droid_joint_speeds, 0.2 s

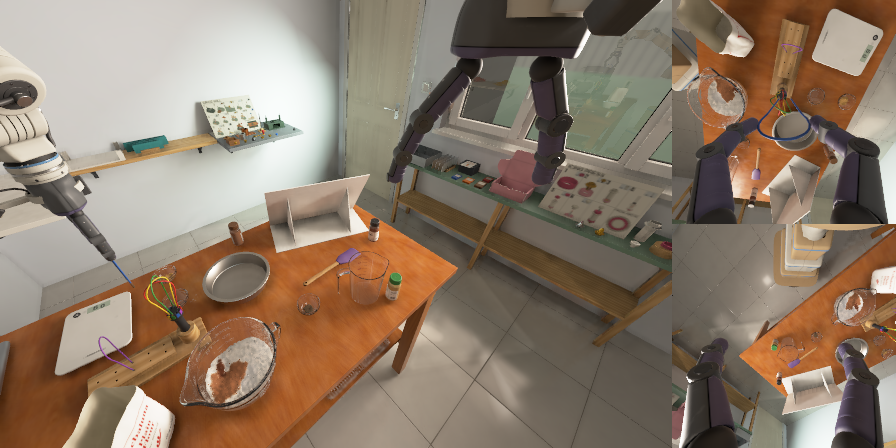R joints 166 -9 -142 74 -66 88 63, 335 -125 613, 0 0 -100, 0 100 0, 126, tips 0 -74 146, 0 74 147. L joints 129 36 -142 63 -82 39 -18, 441 468 396, 0 0 -100, 56 83 0, 59, tips 0 38 146, 0 -38 147. Torso joints 742. Base. Head 1 38. Camera 102 4 724, 79 2 -62, 3 -100 0

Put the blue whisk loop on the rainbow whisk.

[0.01, -0.03, -0.04, -0.02, 0.02, 0.04, 0.00, 0.00, 0.000, 0.000, 0.000, 0.000, 0.000, 0.000, -0.10, -0.43, -0.25, -0.35, 0.14, 0.41, 0.25, 0.64, 0.000, 0.000, 0.000, 0.000, 0.000, 0.000, -0.005, 0.000, 0.000, 0.00, 0.00, 0.00]
